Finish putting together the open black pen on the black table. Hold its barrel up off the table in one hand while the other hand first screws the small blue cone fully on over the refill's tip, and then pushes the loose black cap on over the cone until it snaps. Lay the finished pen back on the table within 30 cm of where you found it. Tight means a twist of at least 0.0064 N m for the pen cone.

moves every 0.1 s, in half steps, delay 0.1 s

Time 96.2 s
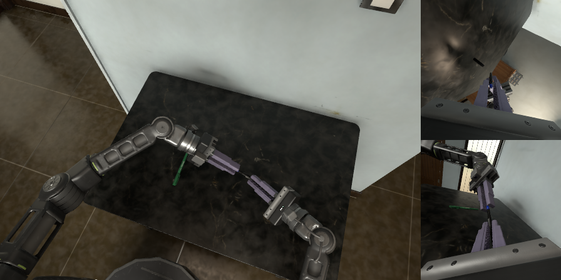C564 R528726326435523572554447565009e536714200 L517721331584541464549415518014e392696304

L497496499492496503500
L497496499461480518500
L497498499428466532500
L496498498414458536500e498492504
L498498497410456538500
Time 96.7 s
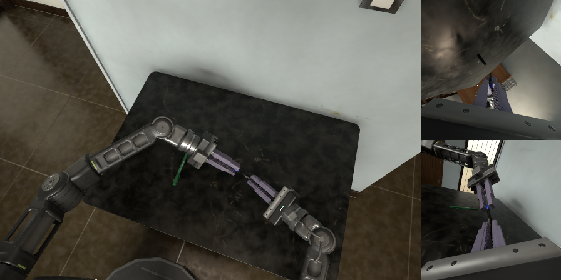C564 R528726326435523572554447565009e536714200 L517721331584541464554437556014e391694305

L499498498410458538500
L499498498410458538500
L497500499410456538500e500488504
L497498499410456538500
L496498498410458538500
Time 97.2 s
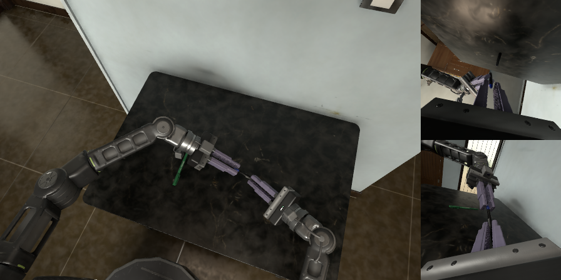C564 R528726326435523572554447565009e536714200 L517721331584541465527525593014e390690306

L498498497410458538500e504486502
L499498498410456538500
L499498498410456538500
L497498499410458538500
L497498499410458538500
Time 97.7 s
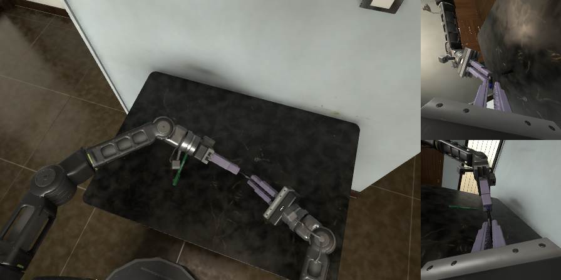C564 R528726326435523572554447565009e536714200 L517722331584541464474588539014e391684307

L498498497410458538500e506484501
L498496497410456538500
L499498498410456538500
L499498498410458538500e509488499
L499498498412458537500
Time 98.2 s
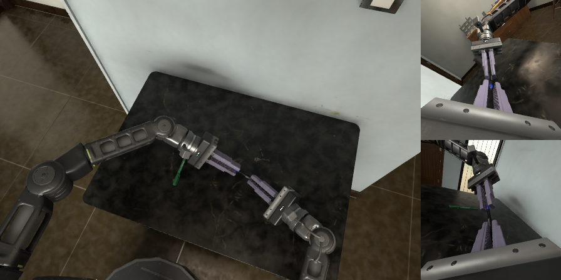C564 R528726326435523572554447565009e536715200 L517721331584541464445565448014e392679308

L497498499412456537500
L498498497410456538500
L498498497410458538500
L497498499410458538500
L499496498410456538500e509484499
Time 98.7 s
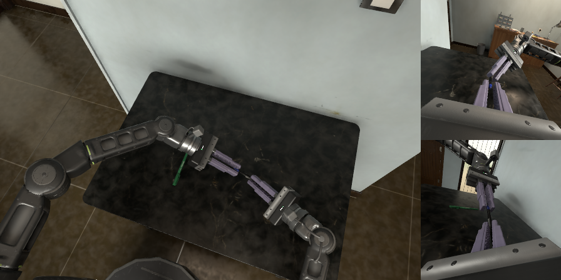C564 R528726326435523572554447565009e536715200 L518722331584541464470480407014e393673308

L499498498410456538500
L499498498410458538500
L499498498410458538500
L497498499418460536500
L496498498450474522500
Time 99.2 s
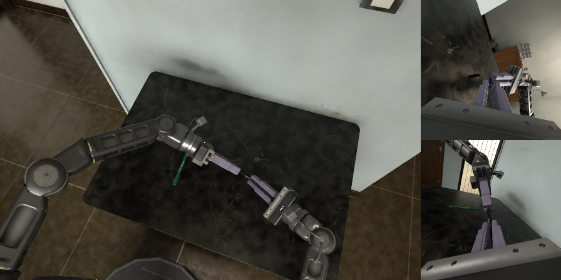C564 R528726326435523572554447565009e536715200 L518721331584540464523413456014e396668307

L496498498484492508500
hold
L499500498500500500496
L499498498
hold
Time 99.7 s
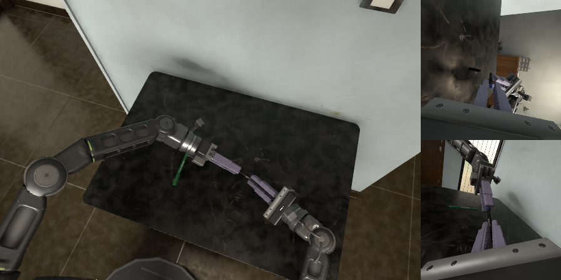C564 R528726326435523572554447565009e536715200 L518722331584541464532410471014e396667307

hold
L497498499502500499497
Le497510502
L496498498500500500497
hold
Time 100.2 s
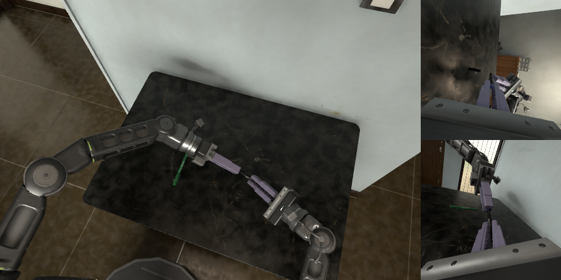C564 R528726325435523572554447565009e536714200 L518722330584541464531410471007e395668307

L497498499505504497500
L499498498539520482500
L499498498574536467500
L498498497588542463500
L496498498591542461500
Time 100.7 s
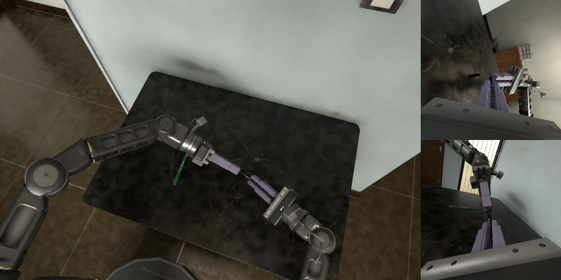C564 R528726325435523572554447565009e536715200 L518722331584541464503430428007e394670307

L498496497591544461500
Re501498502 L497498499591544461500e496528500
L499498498590544459500
L497498499590544459500
L498496497591544461500
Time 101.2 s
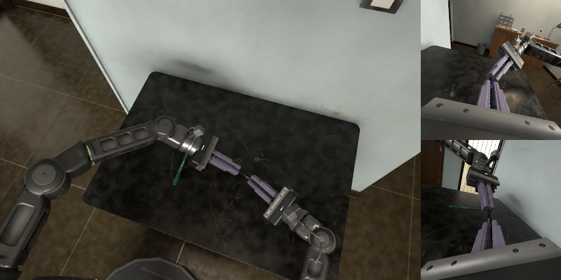C564 R528726326435523572554447565009e536714200 L518722331584541464455517412007e392676308

L498498497590544462500
L498498497590544462500e499526498
L497498499591544461500
L497498499591544461500
L499498498591544461500
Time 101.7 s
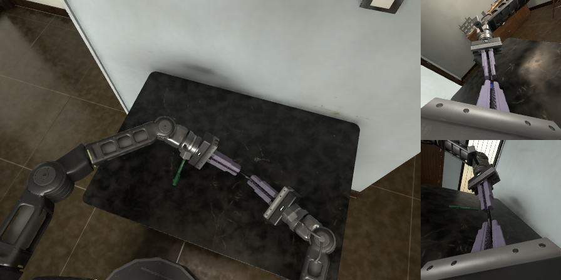C564 R528726326435523572554447565009e536714200 L518722331584541464451586484007e391682308

L498498497591544461500
L498498497590544462500e502526496
L496498498590544462500
L497498499591544461500
L499498498591544461500
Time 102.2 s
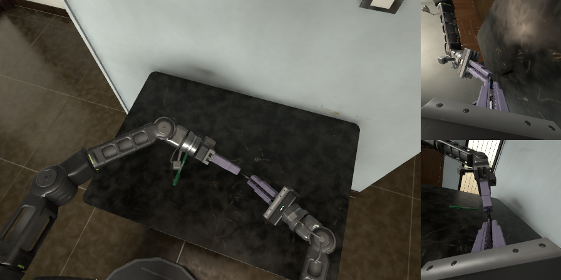C564 R528726326435523572554447566009e536714200 L518722331584541465496570572007e391688307

L498498497591544461500
L498498497591544461500
L497498499591544461500e506520494
L497498499591544461500
L497498499591544461500
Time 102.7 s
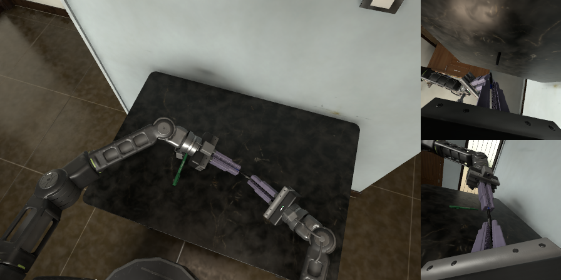C564 R528726325435523572554447566009e536714200 L518722330584541464545484588007e391692306

L499498498591544461500
L498498497590544462500e510518494
L498498497591544461500
L499498498585540462500
L497498499552526477500
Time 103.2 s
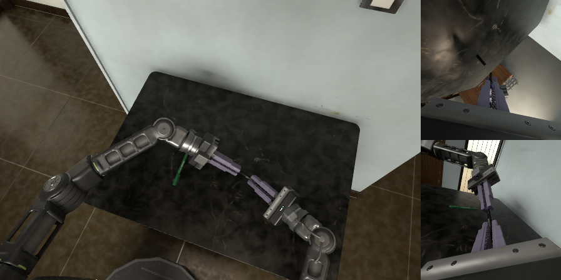C564 R528726325435523572554447565009e536714200 L518722330584541464549415519007e392696304

hold
hold
hold
L499496498500500500507
hold
hold
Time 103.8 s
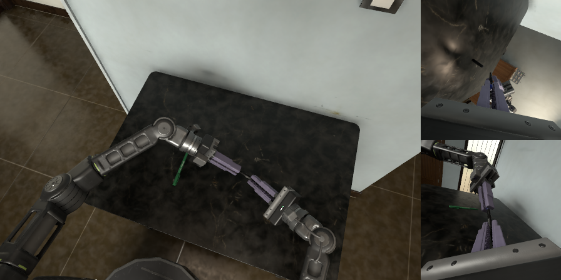C564 R528726326435523572554447565009e536714200 L518722330584541464547412511007e393696304

L496498498
hold
hold
L499498498479490508500
L499498498442472525500
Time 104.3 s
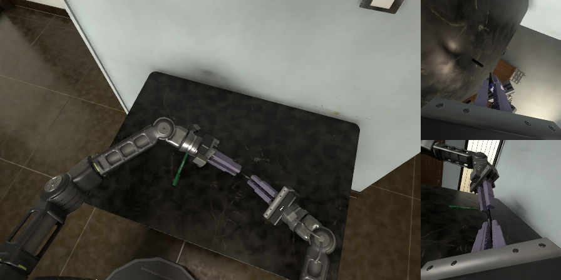C564 R528726326435523572554447565009e536714200 L518722330584541464549415518014e393696304

L497498499418460536500e496494500
L497498499410456538500
L497498499409456539500
L497496499409456539500
L496498498409456539500e500488504
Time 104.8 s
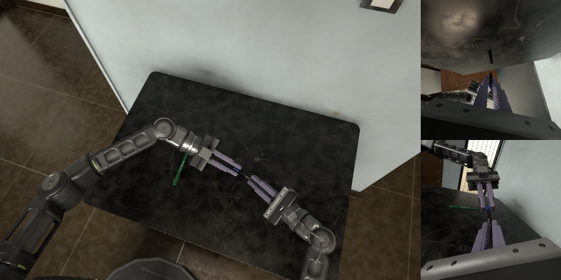C564 R528726326435523572554447565009e536714200 L518721331584541464546482587014e391692306

L496498498409456539500
L497498499410456538500
L497498499410458538500
L497498499409458539500
L497498499409456539500e504486502
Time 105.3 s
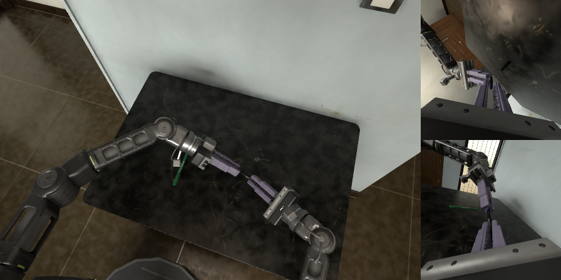C564 R528726326435523572554447565009e536714200 L518722331584541464498568573014e391687307

L498496497410456538500
L498498497410456538500
L497498499409456539500
L497498499409456539500
L497496499410456538500e503488501
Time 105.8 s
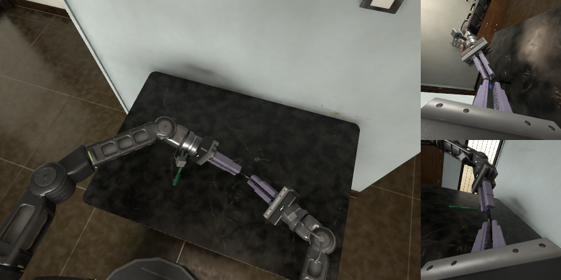C564 R528726326435523572554447565009e536714200 L518722331584541464452587487014e391682308

L498498497410456538500
L496498498408456538500
L497498499408456538500
L497498499410456538500
L498498497410456538500
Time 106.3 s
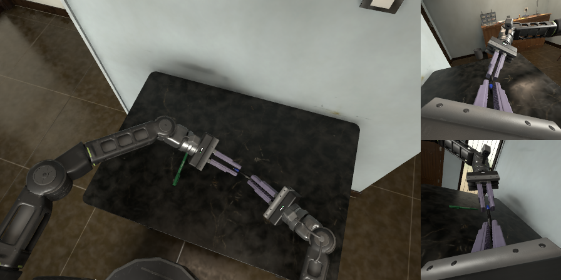C564 R528726326435523572554447565009e536714200 L518722330584541464454519413014e392677308

L497496499409456539500e506484498
L497498499409458539500
L497498499410458538500
L499498498410456538500
L497498499410456538500
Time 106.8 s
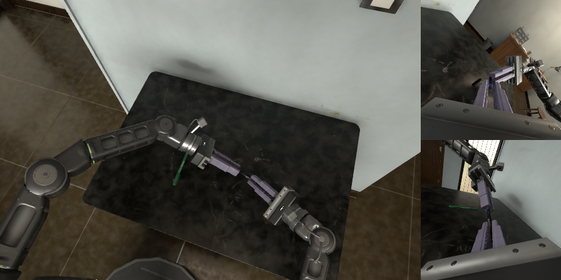C564 R528726326435523572554447565009e536714200 L518722331584540464501432426014e394671307

L496498498409456539500
L497498499429466531500e508490497
L499498498468484513500
hold
hold
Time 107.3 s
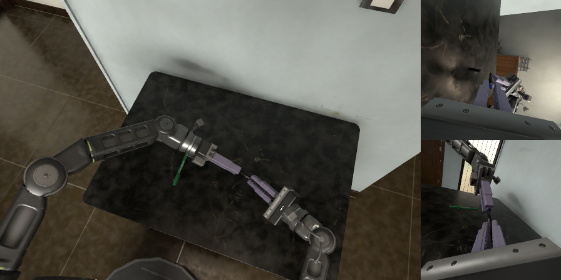C564 R528726326435523572554447565009e536714200 L518722330584540464531409471014e395668307

L497498499500502500496
hold
hold
hold
L496498498502500499497
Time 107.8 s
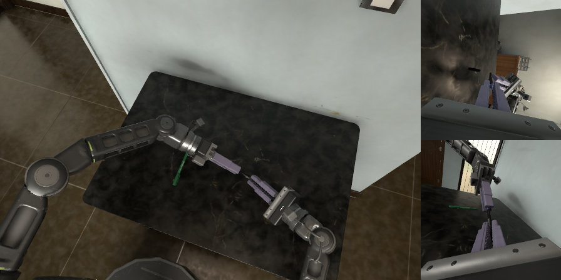C564 R528726326435523572554447565009e536714200 L518722331584540463531409471010e396669307

hold
hold
hold
L499498498521510492497
L499498498558528475500
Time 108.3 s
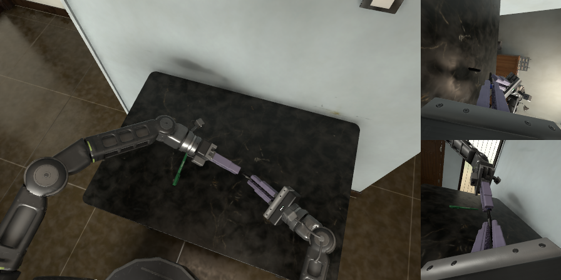C564 R528726326435523572554447565009e536714200 L518722331584540464527411464007e395669307

L496498498583540463500
L496498498591542461500
L496498498591544461500e492522503
L497498499590544462500
L497498499590544462500
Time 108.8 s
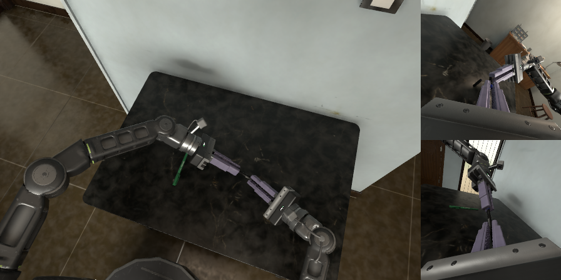C564 R528726326435523572554447566009e536714200 L518722331584541464475469408007e393673308

Re500500500 L496498498591544461500e494526502
L496498498590544459500
L497498499590544459500
L497498499591544461500
L496498498591544461500
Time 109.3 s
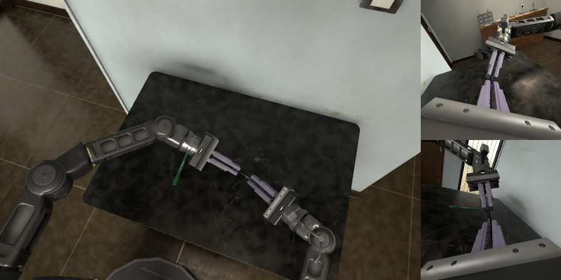C564 R528726326435523572554447566009e536714200 L518722331584541464446559441007e392679308

L496498498591544461500
L497498499591544461500e501526497
L497498499590544462500
L497498499590544462500
L496498498591544461500
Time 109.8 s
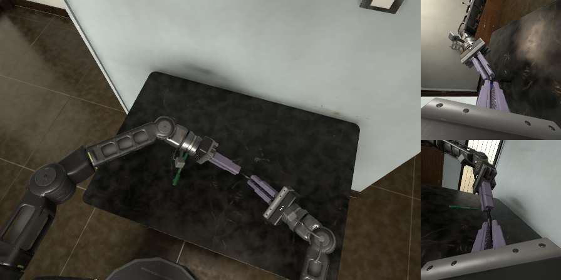C564 R528726326435523572554447565009e536714200 L518722331584541464470590532007e391685307

L496498498591544461500
L497496499591544461500e504524495
L497496499591544461500
L497498499591544461500
L496498498591544461500
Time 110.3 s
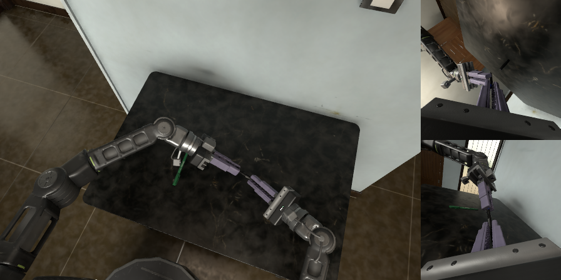C564 R528726326435523572554447565009e536714200 L518722331584541464524530592007e391690306

L496498498590544462500
L497496499591544461500e508520495
L499496498591544461500
L496498498591544461500
L496498498591544461506
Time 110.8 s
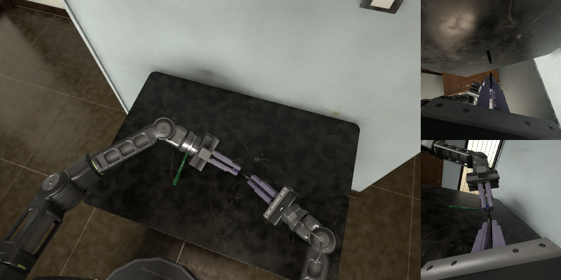C564 R528726326435523572554447565009e536714200 L518722331584541464554441560008e392695305

L497498499590544459500
L497498499571534469500e508514495
L496498498534516486500
hold
hold
